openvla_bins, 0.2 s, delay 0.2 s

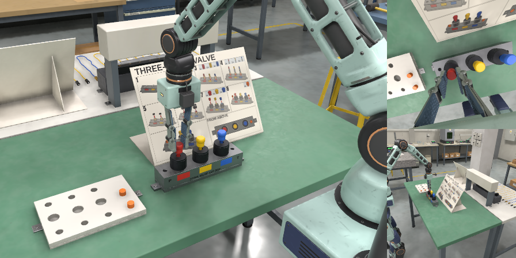R -40 35 1063, -3 86 51, 86 -24 45, 24. Base. Camera 695, 2 -86 -50

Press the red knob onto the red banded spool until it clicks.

128 131 130 128 128 128 2 128 128 128
